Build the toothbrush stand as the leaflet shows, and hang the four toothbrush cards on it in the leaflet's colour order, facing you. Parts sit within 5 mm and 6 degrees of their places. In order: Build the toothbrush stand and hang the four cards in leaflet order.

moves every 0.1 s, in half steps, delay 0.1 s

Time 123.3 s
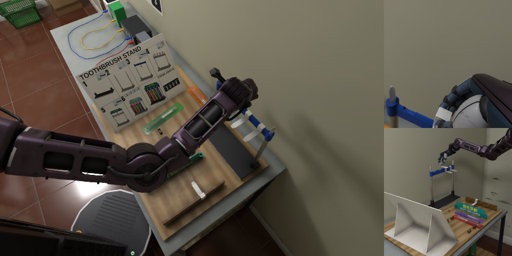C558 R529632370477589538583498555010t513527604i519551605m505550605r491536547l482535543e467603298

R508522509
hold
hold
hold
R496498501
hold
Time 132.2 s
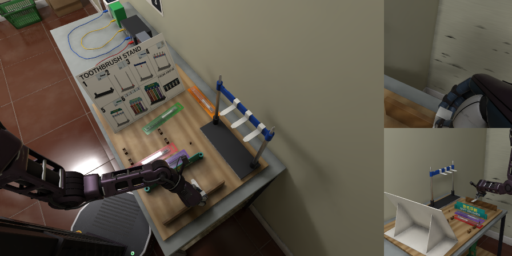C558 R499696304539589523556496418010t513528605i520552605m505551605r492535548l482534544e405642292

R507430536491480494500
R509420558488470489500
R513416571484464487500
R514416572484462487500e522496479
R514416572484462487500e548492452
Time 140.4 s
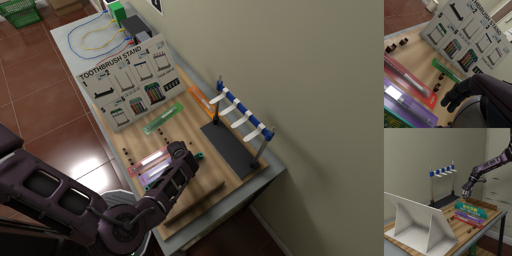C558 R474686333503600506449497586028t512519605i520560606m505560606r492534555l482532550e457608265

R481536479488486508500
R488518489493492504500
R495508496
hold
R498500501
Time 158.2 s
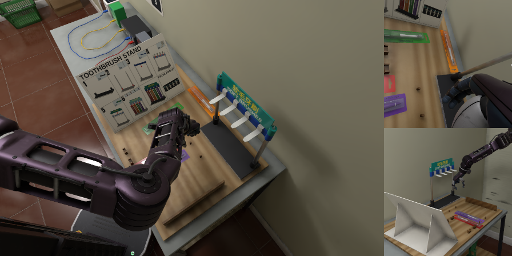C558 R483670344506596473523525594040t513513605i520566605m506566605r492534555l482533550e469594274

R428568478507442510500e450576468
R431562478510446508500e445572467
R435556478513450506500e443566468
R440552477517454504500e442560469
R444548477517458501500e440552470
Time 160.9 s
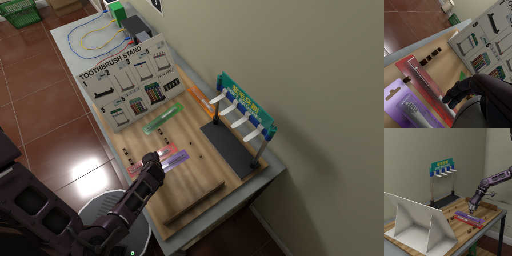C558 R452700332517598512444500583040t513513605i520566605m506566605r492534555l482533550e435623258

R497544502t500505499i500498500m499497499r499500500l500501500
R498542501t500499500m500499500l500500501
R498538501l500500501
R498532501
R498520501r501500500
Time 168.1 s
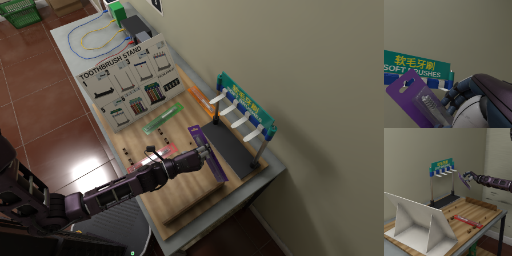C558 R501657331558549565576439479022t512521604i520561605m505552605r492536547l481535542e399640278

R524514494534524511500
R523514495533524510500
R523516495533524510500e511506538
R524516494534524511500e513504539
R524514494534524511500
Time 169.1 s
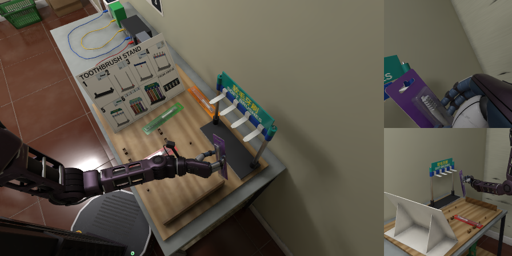C558 R514664328575527561566477428022t512521604i520561605m505552605r492536547l481535542e405642297

hold
hold
hold
R511506498511508502500
R521512496523518506500
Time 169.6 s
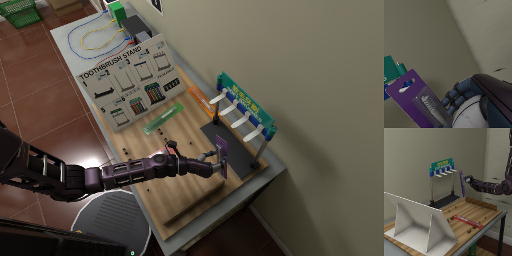C558 R515664327576526560565480426022t512521604i519560605m505552605r492536547l481535542e405642298

R528514496530522509500
R529512500527518509500
R534508509519514507500
R539506515512510504500
R540502521507506503500
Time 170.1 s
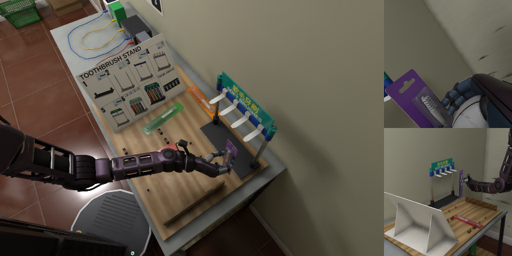C558 R523667328582519553554499416022t512521604i519560605m505552605r492536547l481535542e414640306

R533500521
R521498515
hold
hold
hold
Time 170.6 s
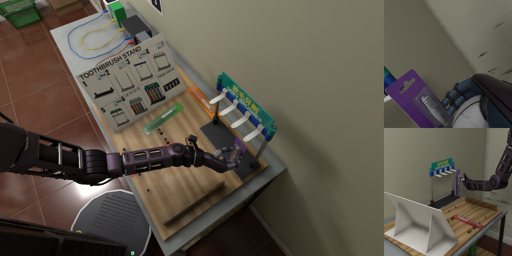C558 R528667331583519553553500415022t512521604i519560605m505552605r492536547l481535542e419639308

hold
R498500501
hold
R503500505501498497500
R507498507500498493500
R513498508500498493500
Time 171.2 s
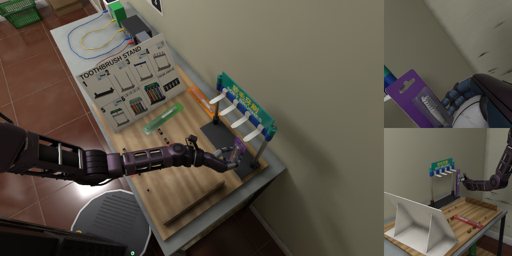C558 R529667331583518553554500416022t512521604i519560605m505552605r492536547l481535542e421638307

R515498512
R517500515
R518500517
R524500518
R528500520
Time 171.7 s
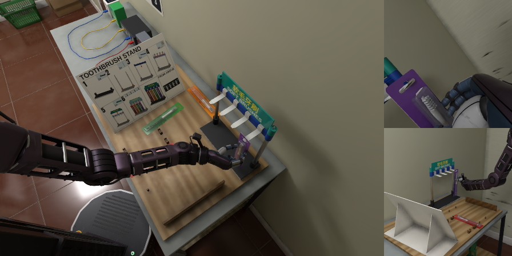C558 R533667335583516554554499416022t512521604i519560605m505552605r492536547l481535542e428636308

R530498521
R529498519t501519494
R518500512
R506502506
hold
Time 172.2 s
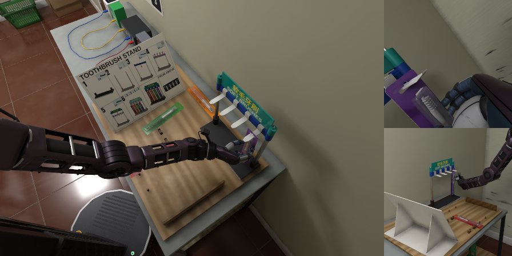C558 R539668338583516554554499416022t512521604i519560605m505552605r492536547l481535542e437631311

hold
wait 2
R497500499t500510498i500494499m500495498
R494500499t499500500i499500500m500499500
Rt500498500i500502500m500502500
Rt500496500i500505500m500504500
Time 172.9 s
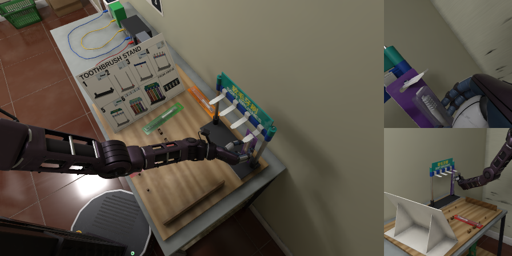C558 R539668338583516554554499416024t512520604i519561605m505553606r492536547l481535542e437631311

Rt500493500i500508500m500513499r500500501l500500501
R494498499i501504500r500499505l501499504
R482498490i501500500m500508500r500499504l500499503
R464498478t500499500l501498503
R447498466r500498503l500499503
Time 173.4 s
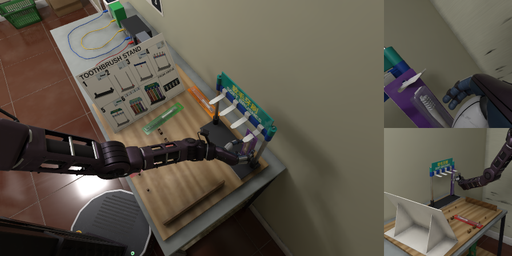C558 R537668337583517554555499416041t512513604i520566605m505566605r492535551l482534546e432634309

R437498458r500498503l500500503
R442500462
R454500470r500500502
R475500483l501500501
Rr500501502
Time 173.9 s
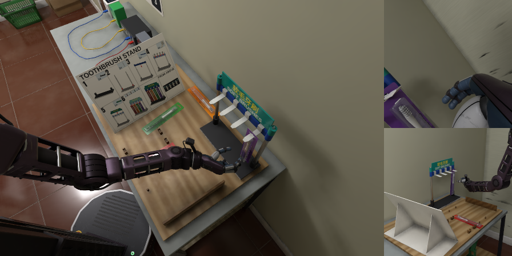C558 R525668329583517554555499416040t512513604i520566605m505566605r492533554l482533549e418640304

Rr500501501
hold
hold
R498502501
R498514501e502516496
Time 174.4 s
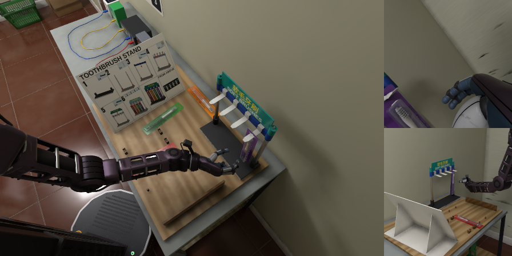C558 R525668328583516554554499416040t512513604i520566605m505566605r492534555l482533550e418640304

R497532499e501534497
R497550499e502546496
R498558501e507546496
R498554501e508546497
R498550501e504546499
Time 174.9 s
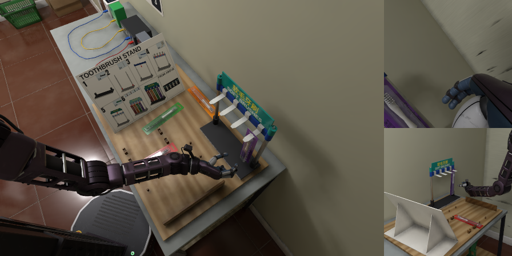C558 R525680328583516554554499416040t512513604i520566605m505566605r492534555l482533550e419649303

R498544501e500546500
R498540501e498548501
R498528501e492546505
hold
hold
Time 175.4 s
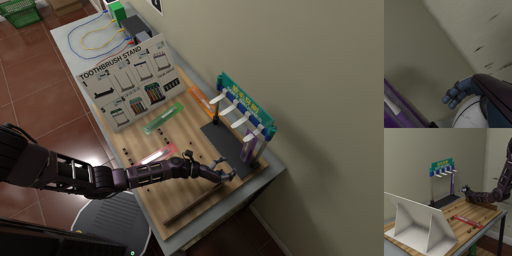C558 R525688328583516554555499416040t512513604i520566605m505566605r492534555l482533550e417659304

hold
hold
hold
R491498501493496497500
R485496503485490495500
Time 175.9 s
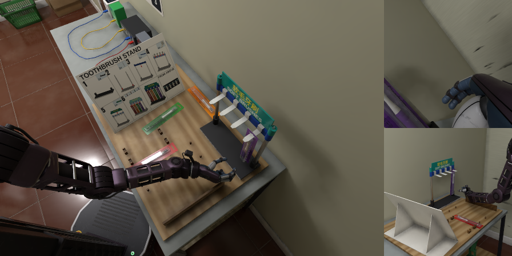C558 R524688329583517554555498417040t512513604i520566605m505566605r492534555l482533550e417659303

R475492502476484492500
R471490502469480489500
R469490504466478489500
R470490505465476487500
R470490505465476487500
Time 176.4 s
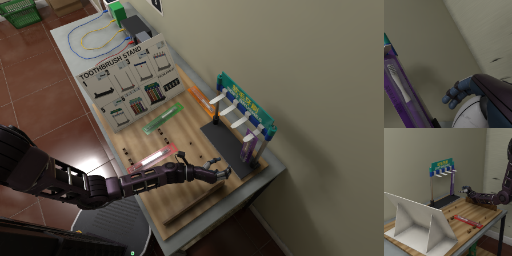C558 R518686329575524561566474429040t512513604i520566605m505566605r492534555l482533550e413661294

R470490505464476488500
R472490504465478490500
R472490504464478488500
R473490506465476487500
R474490505465476487500
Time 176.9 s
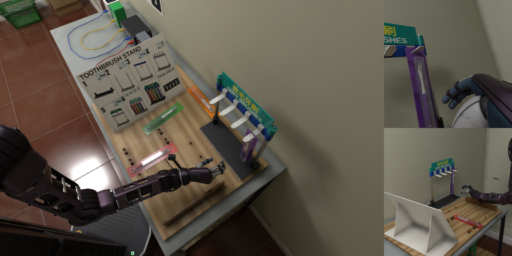C558 R511684330566536566573450454040t512513604i520566605m505566605r492534555l482533550e410660283

R474490505466476489500
R474490505466476489500
R474490505465476487500
R476492506464476488500
R476492506464478488500
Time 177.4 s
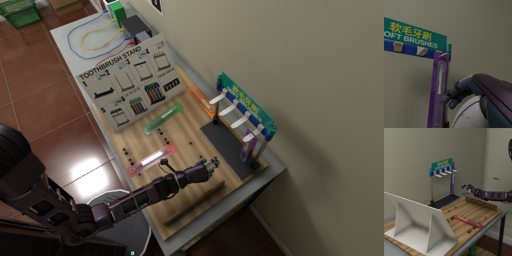C558 R506683331558549565573433486040t512513604i520566605m505566605r492534555l482533550e411657271

R476490506465478490500
R474490507466476489500
R474490507465476487500
R474490507465476487500
R474492507464478488500
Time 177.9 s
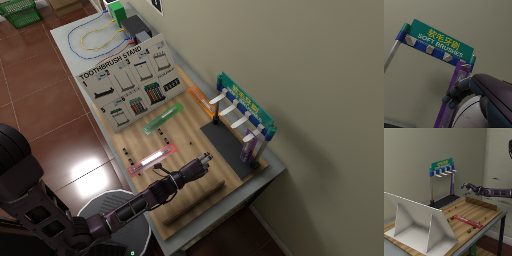C558 R500681332552562559566427519040t512513604i520566605m505566605r492534555l482533550e411654262

R474490507465478490500
R474492507465476490500
R471492507464476488500
R472492509465476487500
R470492510466476489500
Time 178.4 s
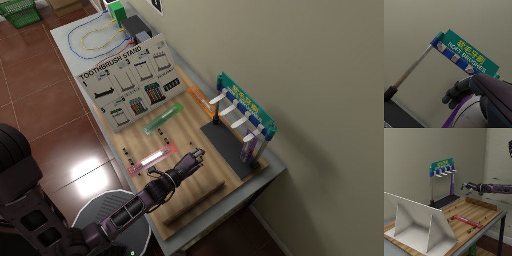C558 R493680333548573548552432551040t512513604i520566605m505566605r492534555l482533550e413650255

R469494511465474490500
R467498512466474491500
R464500511467472490500
R464504514468470492500
R462506515470468494500
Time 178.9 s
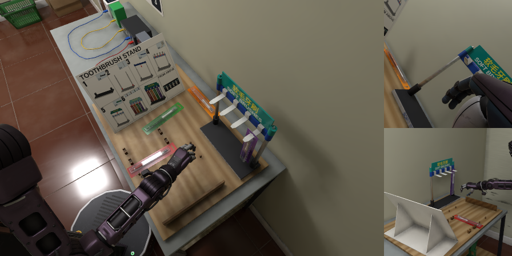C558 R486680335545581537532446578040t512513604i520566605m505566605r492534555l482533550e419644249

R460512516471468495500
R459514517472468497500
R457518521473466499500
R457520521473464499500
R457524521476464499500
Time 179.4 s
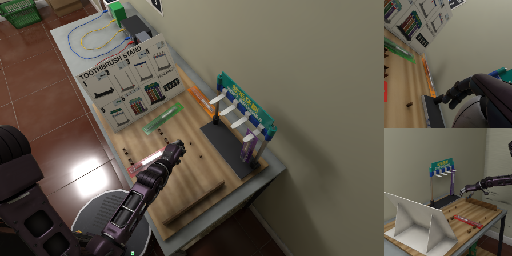C558 R476683339539587529507465593040t512513604i520566605m505566605r492534555l482533550e432635246

R455526522477464501500e569462515
R454528525478462503500e573462524
R455530527476460504500
R457532526477462505500
R454534525478462507500
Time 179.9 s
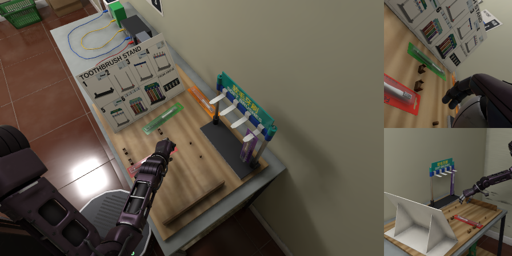C558 R465691344530593523478483596040t512513604i520566605m505566605r492534555l482533550e449627252

R454534525478462507500
R454534525478462507500
R460532523480464506500
R464528521484470505500
R472522516486476504500
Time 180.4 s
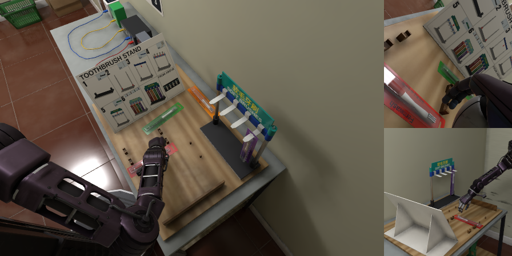C558 R456699349520597515451497587040t512513604i520566605m505566605r492534555l482533550e463620268

R476514511491482504500
R486506507
R492502503498496501500
hold
hold
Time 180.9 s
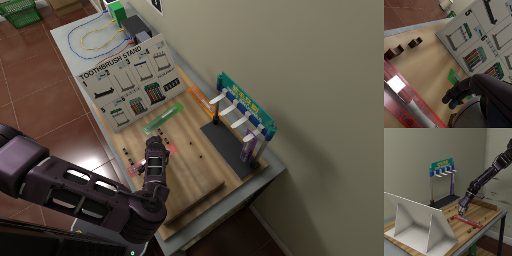C558 R453701350517598512444500583040t512513604i520566605m505566605r492534555l482533550e465619273

hold
R497512502t501504500i500498500m500498500
R496528505t501510499i499495500m500495499r500500498l500500499
R495536503t501505500i500498500m500498500r499500500l500499500
R497536502501500502500t500498500l500500501
R497532499r500500501l500500501
